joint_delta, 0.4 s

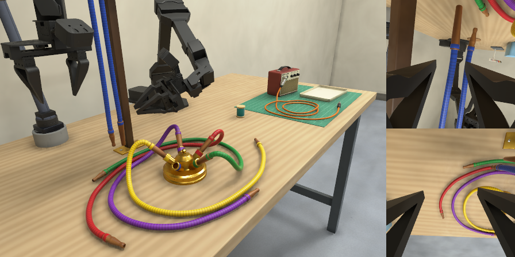R joints 52 23 57 1 103 52, 338 -109 235, -4 -2 -100, 0 100 -2, 66. L joints 29 25 98 72 83 -117, 331 96 146, -52 -79 -32, 85 -52 -9, 35. Camera 880 -372 378, -57 72 -39, 79 61 -4

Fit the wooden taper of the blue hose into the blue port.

L522494550569459387500
